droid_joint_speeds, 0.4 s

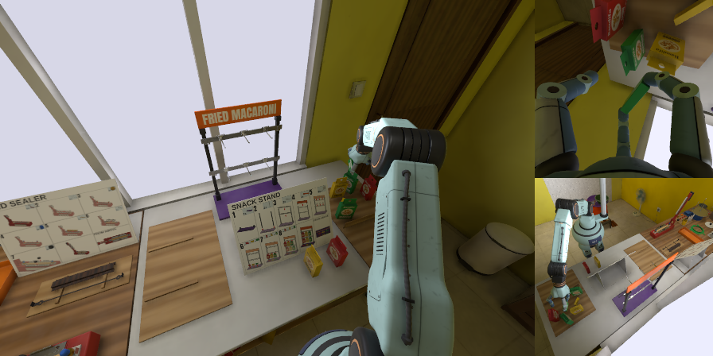R joints 37 50 65 -6 31 -95, 597 -484 1017, 35 -39 -85, 49 85 -19, 71, tips 0 -49 147, 36 19 147, -36 20 147. Torso joints 318. Base. Camera 47 180 1578, 70 -26 -66, -35 -94 0

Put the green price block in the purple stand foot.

[-0.05, -0.08, 0.06, 0.12, -0.13, 1.29, 0.60, 0.000, 0.000, 0.000, 0.000, 0.000, 0.000, 0.000, 0.000, 0.000, 0.000, 0.000, 0.000, 0.000]
